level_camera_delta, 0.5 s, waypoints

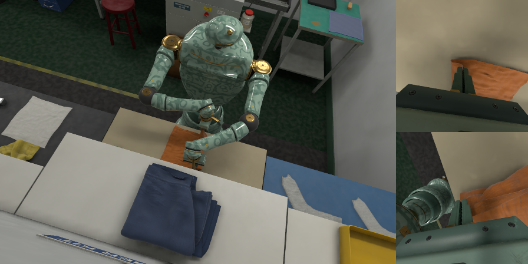R 165 1090 582, 17 98 -6, -33 0 -94, 4. L 102 1118 377, 14 99 -2, -95 14 27, 2. Base. Camera 1198, 9 89 46, 99 -10 0

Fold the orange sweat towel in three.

R503500502501500500497 L501501498499500501498 B500484500
